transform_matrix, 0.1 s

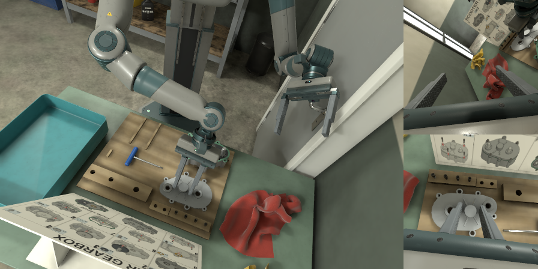R 725 -19 34, 45 -21 -87, -41 -91 1, 44. L 643 289 268, 88 -32 -36, -48 -55 -68, 128. Base. Camera 1041 -102 757, -58 17 -79, 4 98 18
right matrix: 0.791 -0.414 0.451 0.725 -0.356 -0.910 -0.210 -0.019 0.498 0.006 -0.867 0.034; gripper: 0.044
left matrix: -0.017 -0.480 0.877 0.643 -0.771 -0.552 -0.317 0.289 0.636 -0.682 -0.361 0.268; gripper: 0.128
base: 0.000 0.000 0.000

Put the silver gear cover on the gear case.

right matrix: 0.790 -0.414 0.452 0.725 -0.360 -0.910 -0.204 -0.019 0.496 -0.002 -0.868 0.034; gripper: 0.004
left matrix: -0.016 -0.481 0.877 0.643 -0.772 -0.551 -0.317 0.289 0.636 -0.682 -0.362 0.268
